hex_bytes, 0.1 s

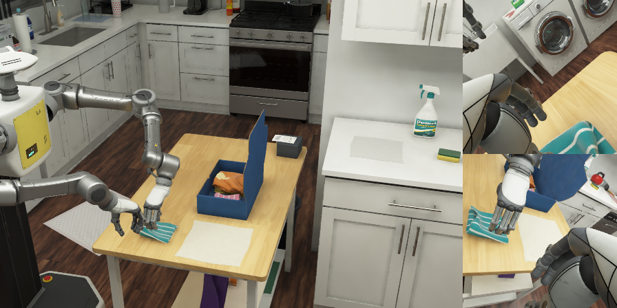R -355 1053 1513, 0 100 0, 79 0 61, 29, tips 15 28 134, 25 74 135, 6 73 135, -11 74 131. L -303 1170 1734, -1 100 -3, 38 4 93, 44, tips 14 -21 134, 25 -81 135, 7 -81 135, -11 -81 131. Base. Camera 1245, 0 45 89, 100 0 0

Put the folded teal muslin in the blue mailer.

800800800800800800B888008008008008008008008008008008008007FD7F389580080080093F800800800800800800800800800800800800800800800
